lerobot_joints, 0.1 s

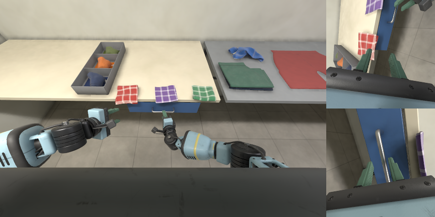R joints 61 10 -91 65 -47 -51 26, 579 -4 710, 94 21 -27, 28 -1 96, 37. L joints 66 66 -75 136 11 -55 -11, 454 212 899, 74 -27 -62, -64 1 -77, 42. Torso joints 448. Base. Head 0 54. Camera 163 0 1352, 59 0 -81, 0 -100 0
{"right_j1.pos": 60.6, "right_j2.pos": 10.2, "right_j3.pos": -90.7, "right_j4.pos": 64.9, "right_j5.pos": -46.5, "right_j6.pos": -51.0, "right_j7.pos": 26.4, "right_grip.pos": 33, "left_j1.pos": 65.7, "left_j2.pos": 65.8, "left_j3.pos": -74.7, "left_j4.pos": 136.2, "left_j5.pos": 11.2, "left_j6.pos": -55.3, "left_j7.pos": -10.8, "left_grip.pos": 39, "t1.pos": 448.1, "forward.pos": 0.0, "left.pos": 0.0, "turn_left.pos": 0.0, "pan.pos": 0.0, "tilt.pos": 53.9}

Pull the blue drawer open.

{"right_j1.pos": 61.7, "right_j2.pos": 8.5, "right_j3.pos": -90.0, "right_j4.pos": 61.0, "right_j5.pos": -46.1, "right_j6.pos": -48.5, "right_j7.pos": 27.0, "right_grip.pos": 31, "left_j1.pos": 65.7, "left_j2.pos": 65.8, "left_j3.pos": -74.7, "left_j4.pos": 136.2, "left_j5.pos": 11.2, "left_j6.pos": -55.3, "left_j7.pos": -10.8, "left_grip.pos": 39, "t1.pos": 448.1, "forward.pos": 0.1, "left.pos": 0.0, "turn_left.pos": 0.0, "pan.pos": 0.0, "tilt.pos": 53.8}
